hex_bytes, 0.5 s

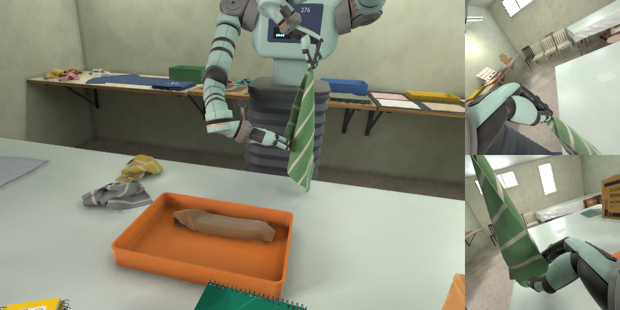R 157 300 864, 67 47 58, 65 0 -76, 29, tips 13 18 104, 18 60 105, 3 60 105. L 226 73 881, 11 96 -26, -98 5 -21, 0, tips 12 -37 105, 18 -39 104, 4 -39 105. Base. Camera 470, 1 37 93, 100 -3 0

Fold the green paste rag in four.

800800800800800800DB68028438008007A4801800792801800800800800800800FFF800800800800800800800800800800800800
